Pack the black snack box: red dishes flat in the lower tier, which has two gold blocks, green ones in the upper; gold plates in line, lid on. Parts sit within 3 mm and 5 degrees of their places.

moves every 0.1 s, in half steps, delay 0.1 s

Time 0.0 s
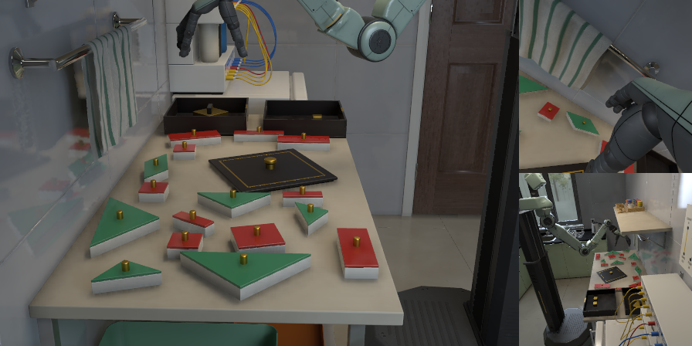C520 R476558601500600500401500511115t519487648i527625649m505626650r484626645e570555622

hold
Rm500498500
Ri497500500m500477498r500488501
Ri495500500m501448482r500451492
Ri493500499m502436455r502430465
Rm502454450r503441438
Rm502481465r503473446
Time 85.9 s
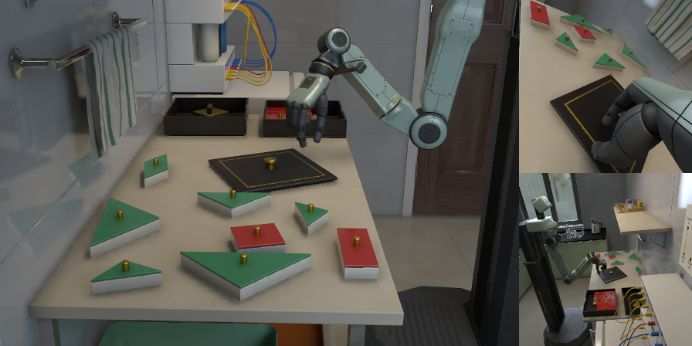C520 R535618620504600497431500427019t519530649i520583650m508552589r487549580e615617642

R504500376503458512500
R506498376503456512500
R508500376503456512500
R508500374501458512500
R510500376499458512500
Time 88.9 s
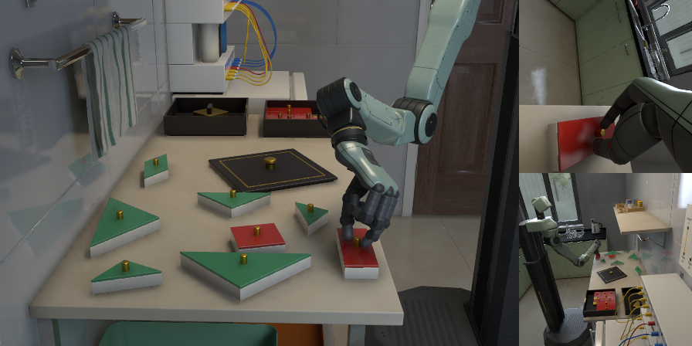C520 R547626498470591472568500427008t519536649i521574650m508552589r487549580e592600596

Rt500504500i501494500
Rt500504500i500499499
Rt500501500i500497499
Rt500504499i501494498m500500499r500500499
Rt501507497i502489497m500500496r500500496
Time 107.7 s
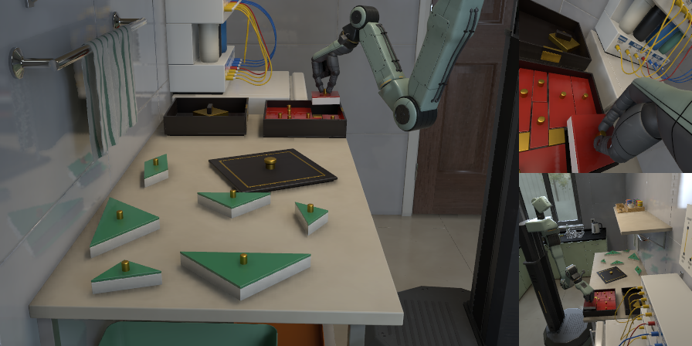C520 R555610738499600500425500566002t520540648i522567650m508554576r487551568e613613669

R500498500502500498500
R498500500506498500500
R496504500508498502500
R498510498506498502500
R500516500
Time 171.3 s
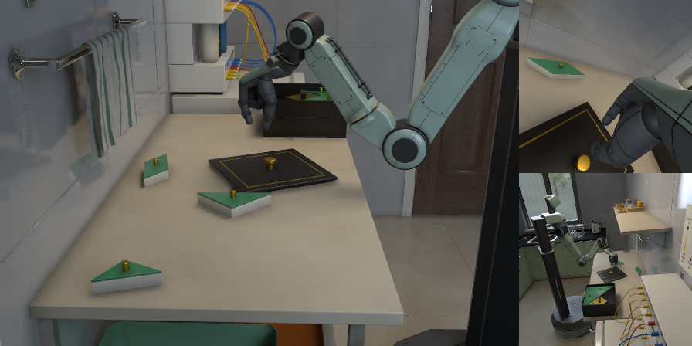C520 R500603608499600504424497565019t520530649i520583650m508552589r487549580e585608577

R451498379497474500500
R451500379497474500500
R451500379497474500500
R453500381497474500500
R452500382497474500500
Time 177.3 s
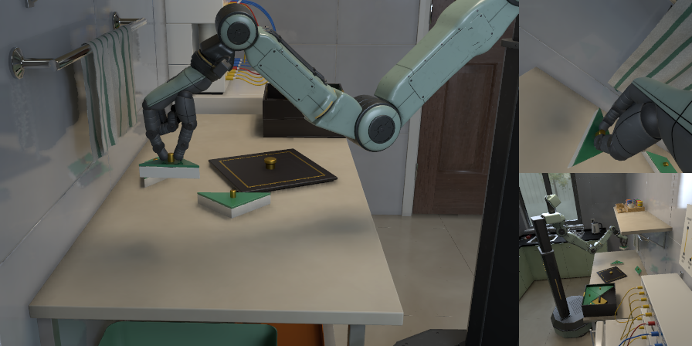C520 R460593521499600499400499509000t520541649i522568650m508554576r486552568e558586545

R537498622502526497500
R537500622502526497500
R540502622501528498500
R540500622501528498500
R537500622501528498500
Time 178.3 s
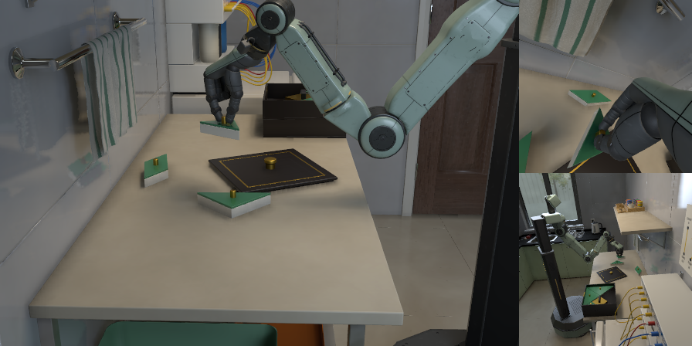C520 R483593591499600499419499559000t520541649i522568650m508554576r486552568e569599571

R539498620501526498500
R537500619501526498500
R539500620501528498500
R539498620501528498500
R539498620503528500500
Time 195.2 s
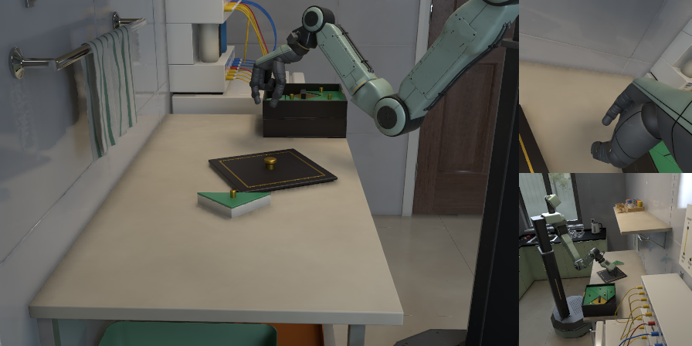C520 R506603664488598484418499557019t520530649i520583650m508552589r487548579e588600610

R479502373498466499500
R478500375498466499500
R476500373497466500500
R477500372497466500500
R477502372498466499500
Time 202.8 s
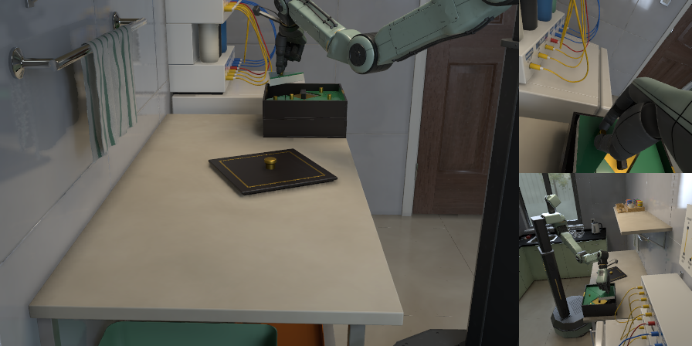C520 R520593737481598507540501592001t519542648i522569650m508554576r487552567e573564639

R500508503
hold
R500500500
hold
hold
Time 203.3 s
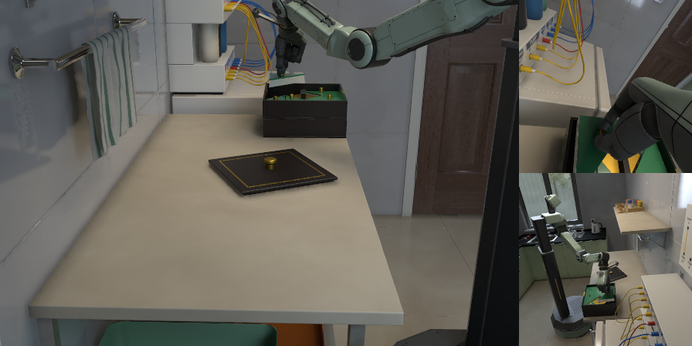C520 R521595739481598509544500590001t519542648i522569650m508554576r487552567e573563640

hold
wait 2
R501498498
hold
hold
R497502500502504497500
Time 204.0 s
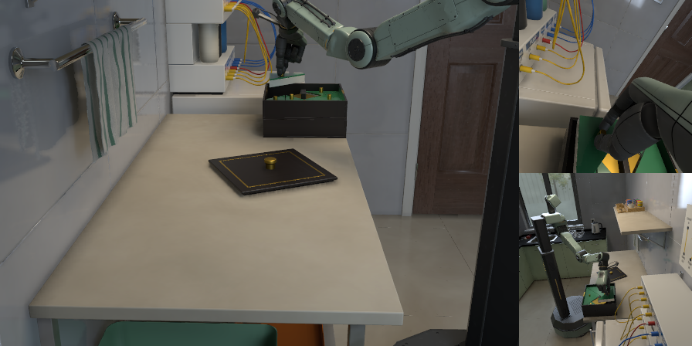C520 R521595740481598509544500590001t519542648i522569650m508554576r487552567e573563639

R494506501503506492500
R494512498
R498518499
R495524506
R490524513
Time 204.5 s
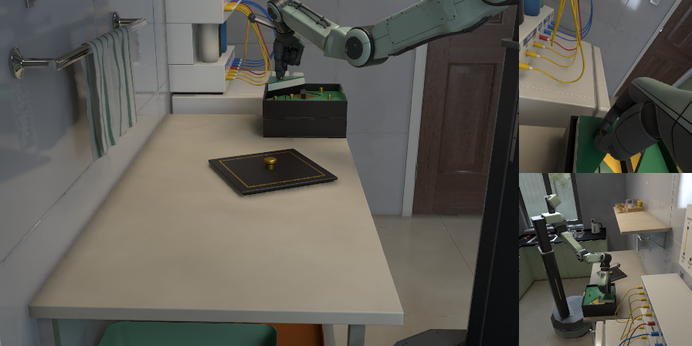C520 R520598740485598511546497589001t519542648i522569650m508554576r487552567e571562639

R491522508
R496518502
R498514499
R501510498
hold
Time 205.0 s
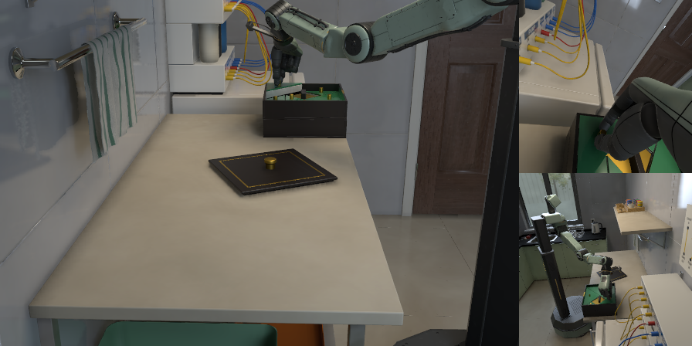C520 R518604742485598511546497589000t519542648i522569650m508554576r487552567e571559640

R500502500
hold
hold
R501506498
R501514498502500501500
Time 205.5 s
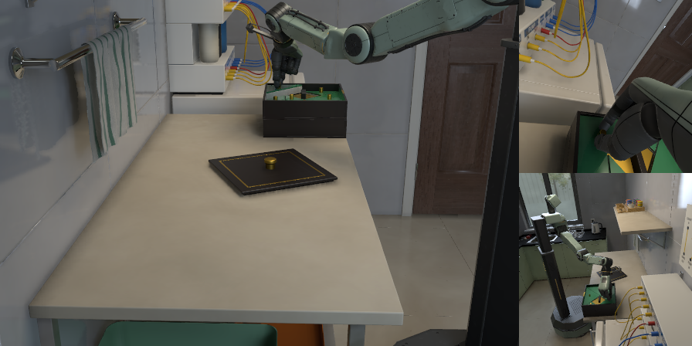C520 R518605741485598511546497589001t519542648i522569650m508554576r487552567e571560640

R501518498
R500516500
R501512498
R501506498
hold
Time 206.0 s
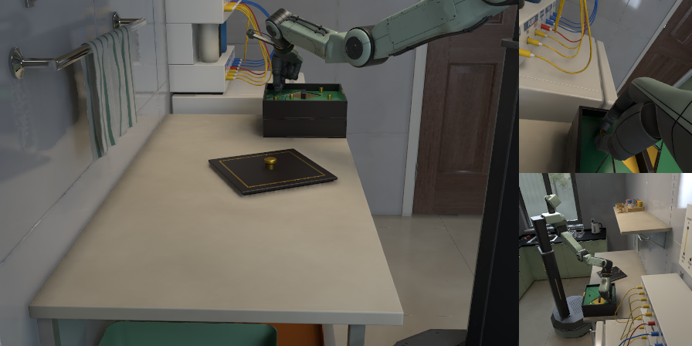C520 R519610741484598511546497589001t519542648i522569650m508554576r487552567e571562639

hold
hold
R500500500t501504499i501496499
R500502500t501500500i500499500
Rt500499500i500501500
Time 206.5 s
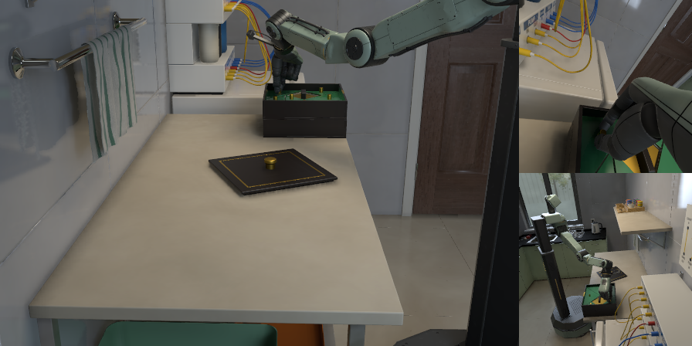C520 R518610741484598511546497589001t519542648i522569650m508554576r487552567e571562639

R501496498
R501488498t500499500i500501500
R501480498t500499500i500501500
R499470494499498502500t500495500i499505500m500500501r500500501
R498466486498496499500t500492500i499509500m500501504r500498505
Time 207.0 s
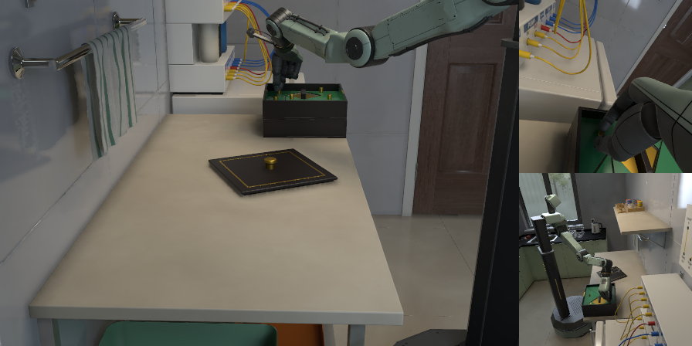C520 R519608741484598512546497589004t519540649i522571650m508554576r487552567e571562639

R498476466498488499500t500489500i498511500m500498508r500499506
R496492446498482499500t500489500i498512500m500496507r500499506
R495500431498476496500t500492500i499509500m500499507r500499506
R495500421498472496500m500500506r500498505
R496502416498472496500m500501504r500498505
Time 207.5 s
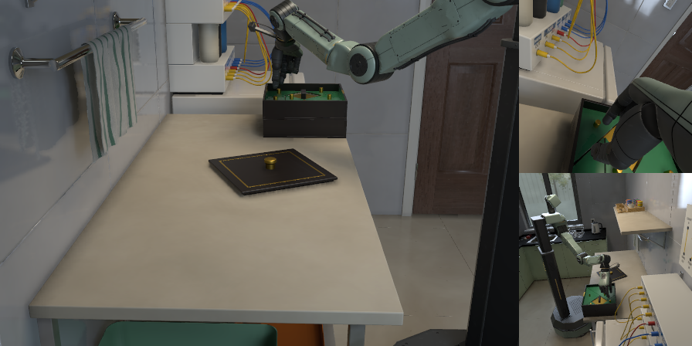C520 R518603730484598508533497594023t519526649i519586650m508551585r487550575e574573632

R495502405498468496500
R493500394496462495500
R491502384496460495500m500500501
R490502381496460495500
R491502377498458493500
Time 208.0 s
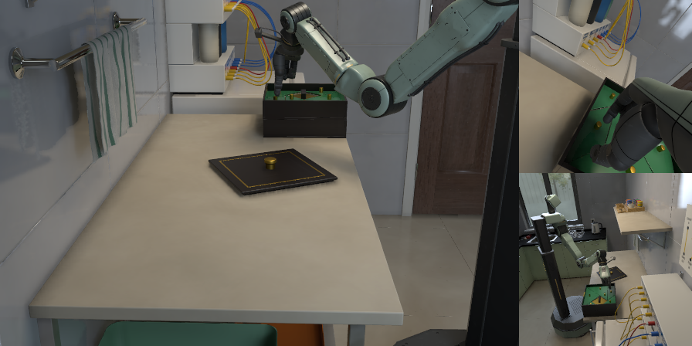C520 R516603702486599503501497600027t519525649i520588650m508552589r487548580e580591617

R491500377498456493500
R491500377499456494500
R491502377499458494500
R489502376498458493500
R489500376499458494500
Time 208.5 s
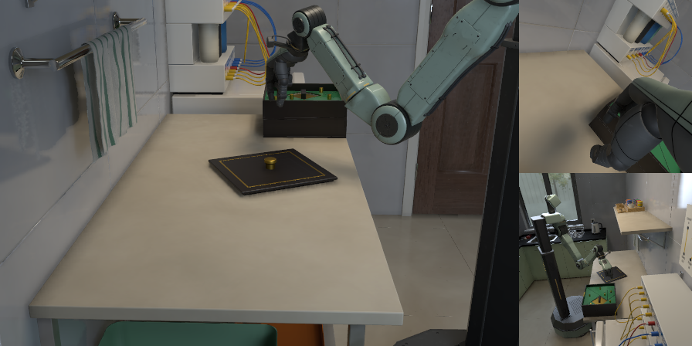C520 R513603668492600499462497592027t519525649i520588650m508552590r487548580e586602602

R489500376499458494500
R491502374499456494500
R491502377499456494500
R491504380501458496500
R492516393501464496500
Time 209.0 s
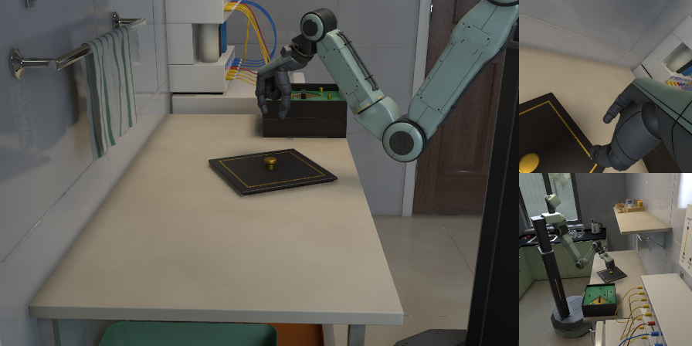C520 R511603634497600499428499570027t519525649i520588650m508552590r487548580e590608589

R493532411500470497500
R495548438498478499500
R497558468498488499500
R500564487
R500562497
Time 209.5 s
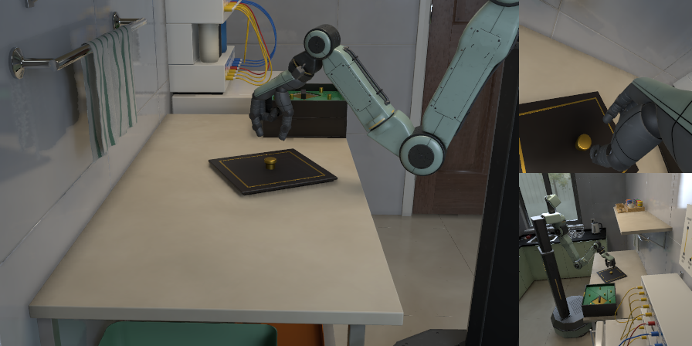C520 R509613614500600500414500550027t519525649i520588650m508552590r487548580e598613580

R500548500
R500530500
R501514498
hold
R500500500
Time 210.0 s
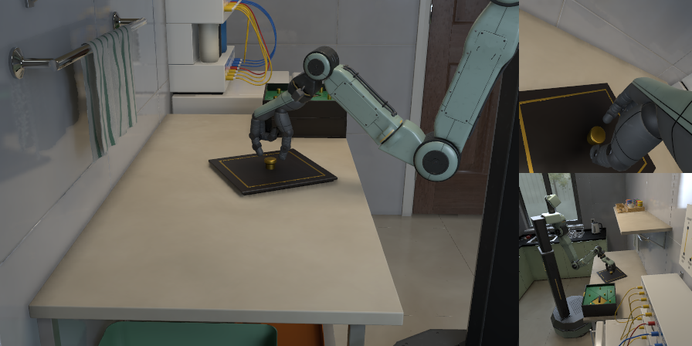C520 R509624613500600500414500550027t519525649i520588650m508552590r487548580e604615577

hold
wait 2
R497514500502498501500t500502500i500496500
R497526500t500505500i500494500
R498526499i500494500
R500520500500500500500t501504500i501493500
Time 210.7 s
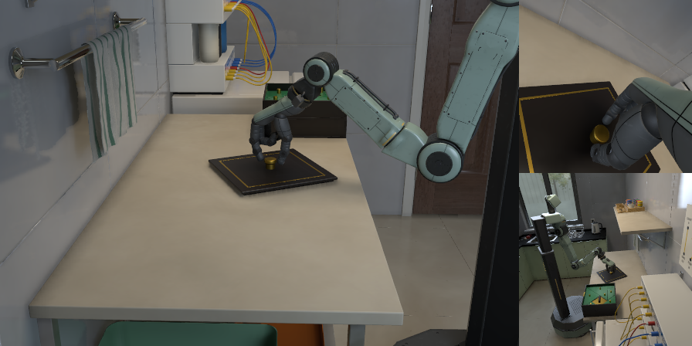C520 R509628613500600500413500549021t519528649i520584650m508552590r487548580e606615576

R500512500t500504500i501493500
Rt500504500i501493500
R500500500t500504500i501493500
Rt500501500i500497499
Rt501506499i501493498m500500498r500500499
Rt501512497i502488496m500499496r500500496
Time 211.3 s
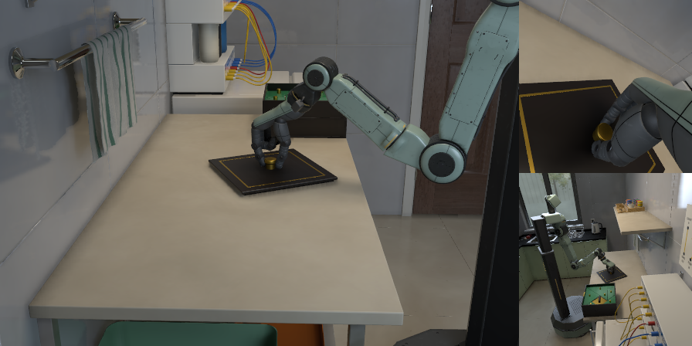C520 R509630613500600500413500549014t519531649i521576651m508552590r487548580e607616576

Rt501516496i502485495
Rt501515496m500500496r500500496
Rt501516496i502485496m500500496r500500497
Rm500500496r500500497
Rm500500496r500500497
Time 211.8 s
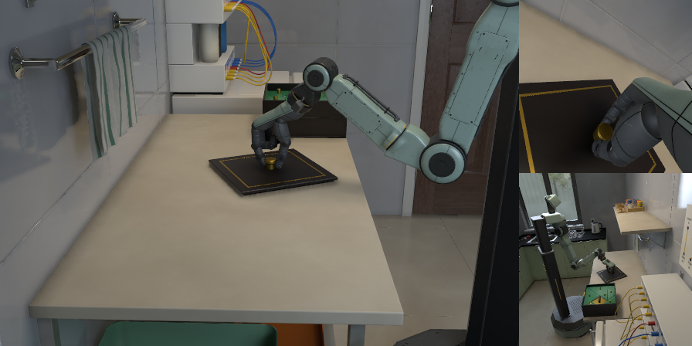C520 R509630613500600500413500549011t519533649i521574650m508552583r487548574e607616576

Rm500500496r500501497
hold
Rt502516496m500500497r500501497
hold
Rm500501498r500501498
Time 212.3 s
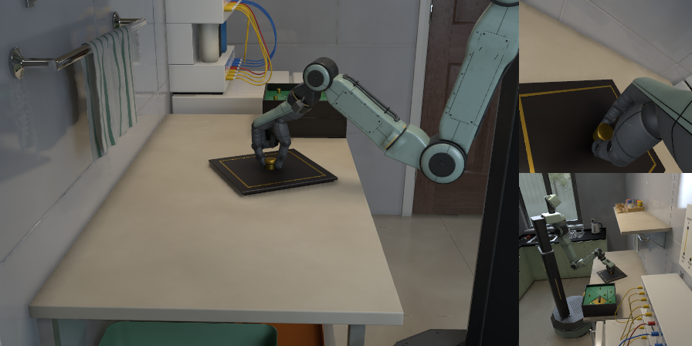C520 R509630613500600500413500549011t519533649i521574650m508552578r487549570e607616576

hold
Rm500502499r500502499
R500496500
R500488500
R500476503
R503450512500502500500
R508426526500504500500
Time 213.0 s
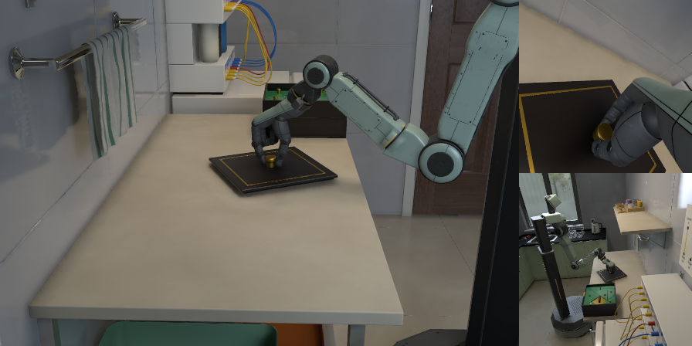C520 R509628613500600500413500549012t520533649i521574650m509554576r487552568e606615576

R513416553500506500500
R520414576500508500500
R525414592498512499500
R526418601500512497500
R528430605501512498500
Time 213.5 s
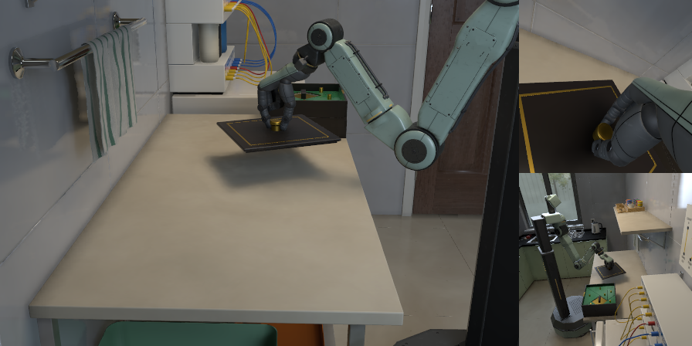C520 R513606630499600500417500555012t520533649i521574650m509554576r487552568e594610587

R528446605500512500500
R528468605500512500500
R528486605503512500500
R528496602503514500500
R528498602500514500500
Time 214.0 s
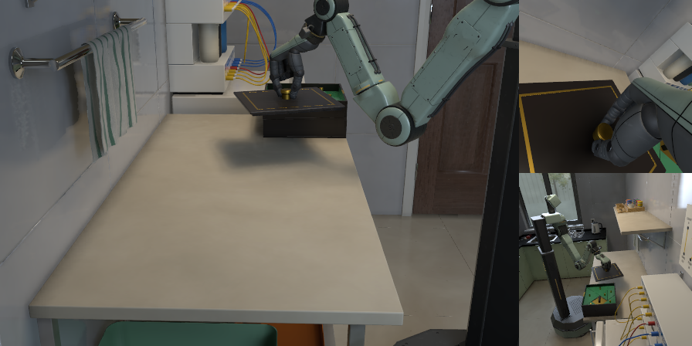C520 R521595659500600500424500565012t520533649i521574650m509554576r487552568e588602605

R526498604502512501500
R526498604503512500500
R528498602503512500500
R528496602502512501500
R528496602502514501500
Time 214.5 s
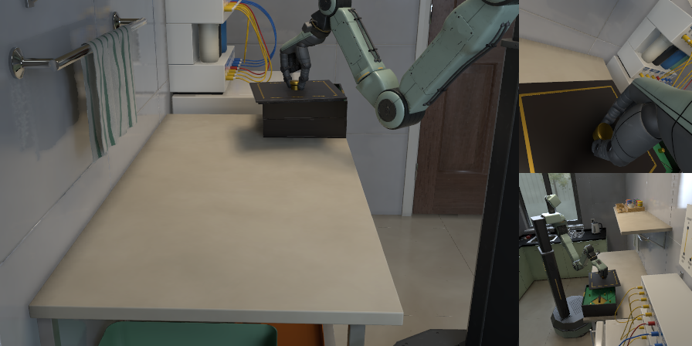C520 R529595688500600499432501573012t520533649i521574650m509554576r487552568e590596619

R526498601503514500500
R525498595503512500500
R523498585502510501500
R515500562502508501500
R510502540503506500500
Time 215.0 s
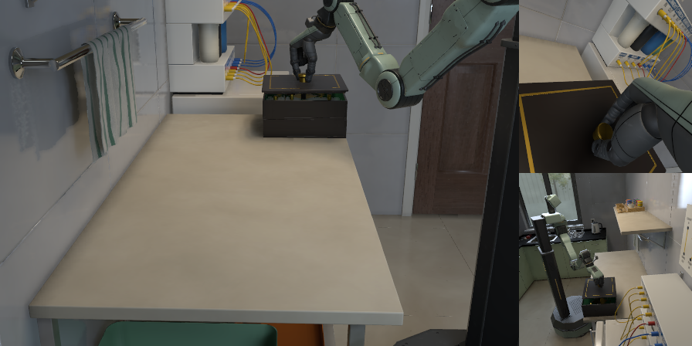C520 R536595715500600499441501580012t520533649i521574650m509554576r487552568e593586633

R504506518
R499506504
R498506499502500501500
R500502497
R501502498
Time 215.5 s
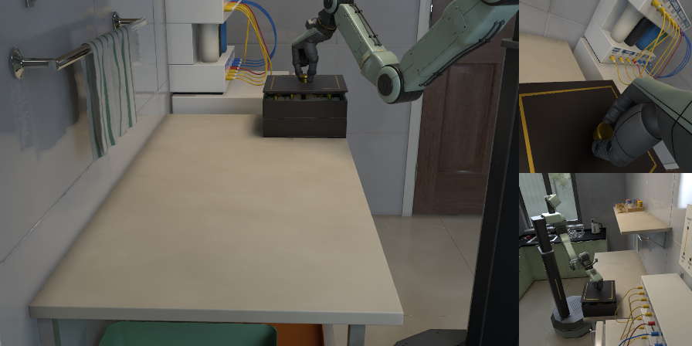C520 R538597721500600499443501582012t520533649i521574650m509554576r487552568e593585635

hold
hold
hold
R500498497
R501500496497498498500
R501502496
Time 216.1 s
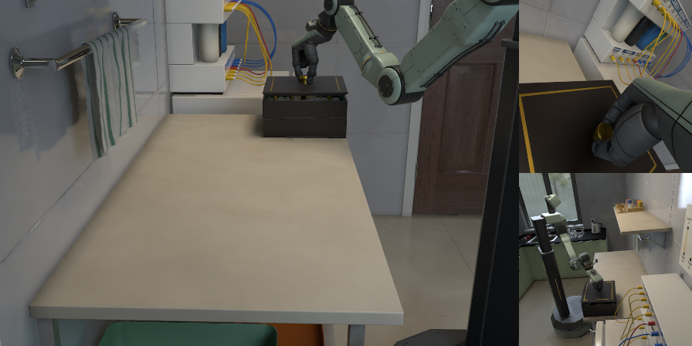C520 R538598721500600499443501582012t520533649i521574650m509554576r487552568e593585634

R501500498497498498500
R502502497497498498500
R501502498
R501504498
R500502500
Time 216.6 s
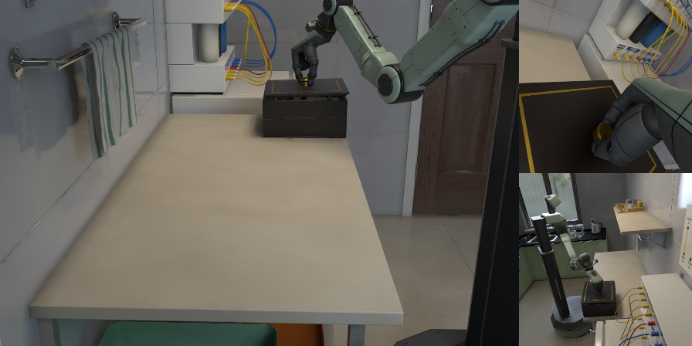C520 R538600720502600497441504581012t520533649i521574650m509554576r487552568e593585635

R496500502
R494500505
R494498508
R494498508502500501500
R496500502503500502500
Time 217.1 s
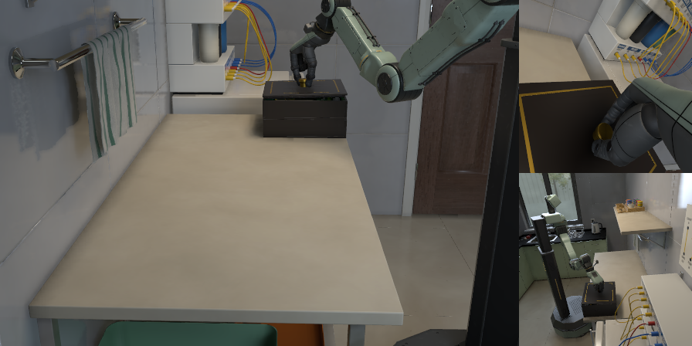C520 R537600722502600497441504581012t520533649i521574650m509554576r487552568e593584635

R498504499503500502500
R501504498505500504500
R502504497504500505500
R504504495
R504504495502500501500
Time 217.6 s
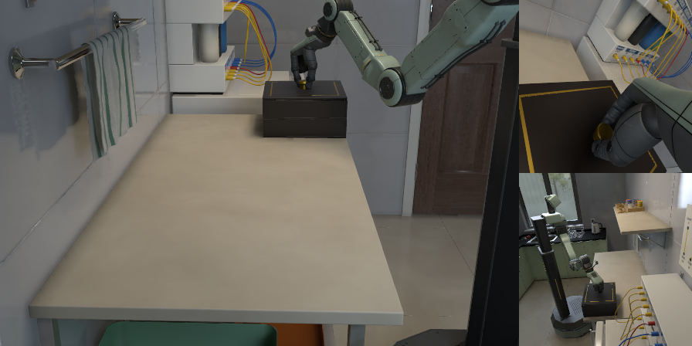C520 R537602721499600500441500581012t520533649i521574650m509554576r487552568e594586633

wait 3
R501502498t501512497i501490497
R501504498t500504499i500496499
Rt500499500i500501500
hold
Rt500499500
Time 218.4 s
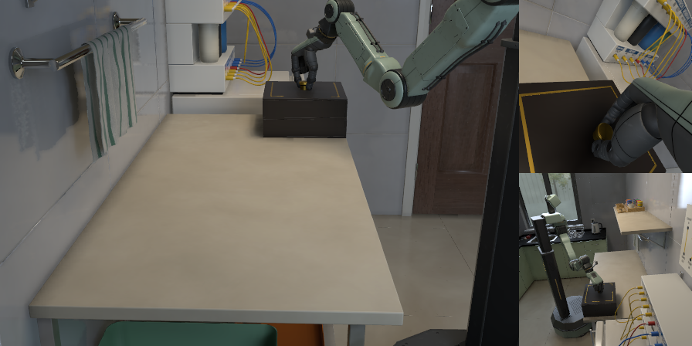C520 R537603721499600501441499581013t519533649i521575650m509554576r487552568e595587633

R500502500t500499500i500501500
R500498500t500496500i499503500
R501490498t500493500i499509500m500499503r500499503
R502470497t500490500i498514499m500498505r500497507
R506452492502500501500t500492500i499512499m499499509r500497508
R522442471503500502500t500496500i500506500m499499509r500499507
R540440448505500504500t501500500m500500507r500500505
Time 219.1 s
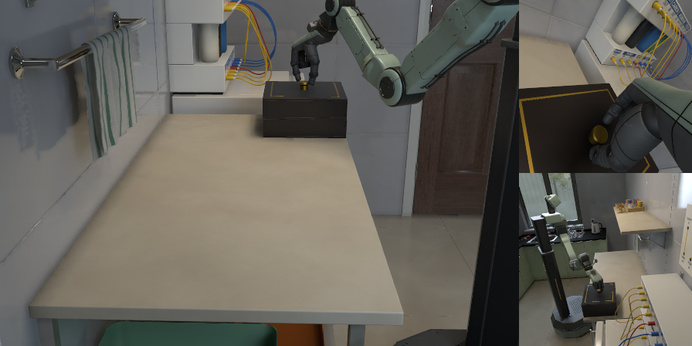C520 R538597720498600501441498581030t519522649i519589650m508552582r487549574e594586634

R552444432506500505500t500502500m500500503
R557448425508500506500i500499500m500501502
R560452422508500506500t500501500r500500501
R563452418505500506500m500500501
R557456425504498505500
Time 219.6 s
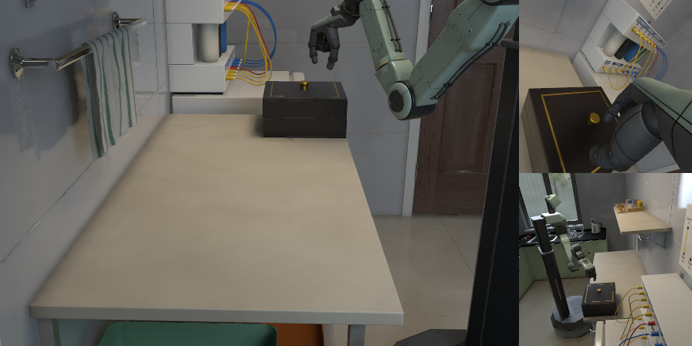C520 R551581702493599510442488581030t520523649i520590650m508553589r487549579e600595627

R538472451503498502500
R518488476
R506496492498500499500
hold
hold
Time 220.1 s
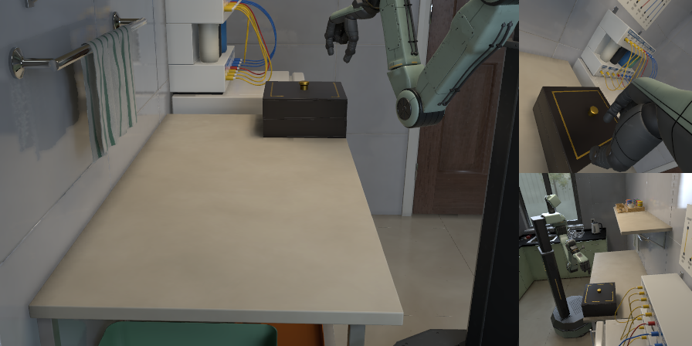C520 R560574691490599513442483580029t520523649i520590650m508552589r487549580e604598624

hold
hold
hold
hold
hold
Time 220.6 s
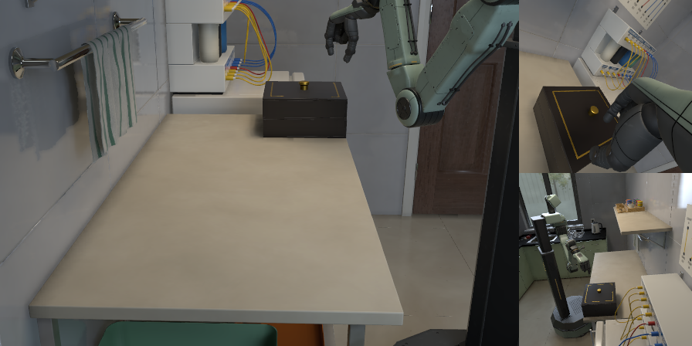C520 R560574691490599512442484580029t520523649i520590650m508552589r487549580e604598624

hold
hold
hold
hold
